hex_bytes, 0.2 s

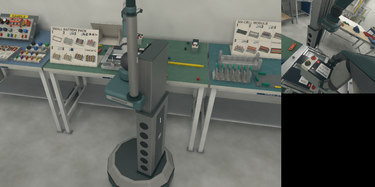R -63 868 1834, 28 96 9, -35 19 -92, 49, tips 15 16 124, 21 80 126, 4 79 126. Base. Camera 1947, -1 63 78, 100 1 0

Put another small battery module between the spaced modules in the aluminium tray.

6A990F81C7AF823724A74800800800800800800800800800800800800
